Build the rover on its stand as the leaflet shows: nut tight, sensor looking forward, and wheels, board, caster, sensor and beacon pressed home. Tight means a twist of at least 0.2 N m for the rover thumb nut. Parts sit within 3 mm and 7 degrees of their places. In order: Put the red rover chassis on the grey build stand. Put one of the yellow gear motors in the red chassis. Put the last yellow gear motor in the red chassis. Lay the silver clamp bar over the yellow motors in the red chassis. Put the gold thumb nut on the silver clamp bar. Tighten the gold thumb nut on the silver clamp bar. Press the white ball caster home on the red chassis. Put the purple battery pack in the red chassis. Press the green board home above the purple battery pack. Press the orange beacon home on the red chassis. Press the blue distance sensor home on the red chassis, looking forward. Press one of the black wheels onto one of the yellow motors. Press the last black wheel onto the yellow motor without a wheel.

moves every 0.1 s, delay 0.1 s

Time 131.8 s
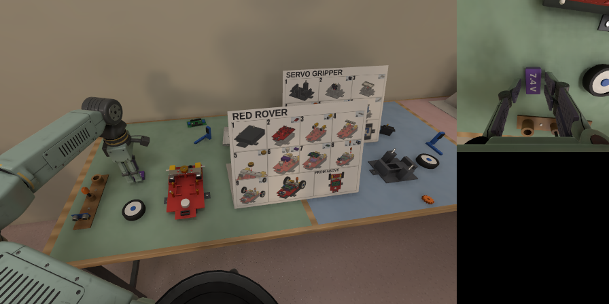C545 R416636361500600500525500403044e409569271 E492545

hold
hold
R500499500500500500473
hold
hold
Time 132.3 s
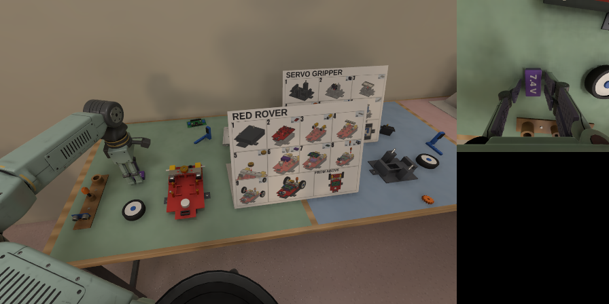C545 R416637361500600500525500403042e409569271 E492545

hold
hold
hold
hold
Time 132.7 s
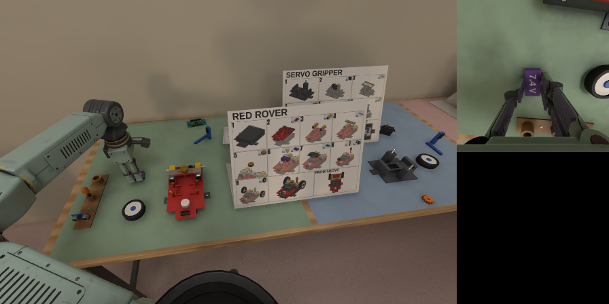C545 R416637361500600500526500403029e409569271 E492545

hold
R500499500
R500490500
R500479500
